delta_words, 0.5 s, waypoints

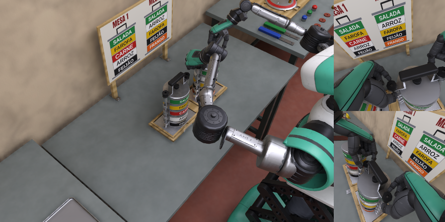R 230 962 1183, -2 94 -35, -100 0 6, 18, tips 15 24 124, 15 70 125, 6 44 75, -10 40 66, -21 39 60. L 139 964 1073, 18 94 29, 85 0 -52, 19, tips 15 -23 124, 15 -71 125, 7 -44 74, -10 -40 66, -21 -39 60. Base. Camera 1201, 0 76 65, 100 0 0

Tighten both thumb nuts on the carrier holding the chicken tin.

R ccw 5 open 1t501500500i500500500m500500500r500499499l500500499 L up 1 away 1 ccw 16 open 1t500500500i500500500m500501500l500500499 B500500500
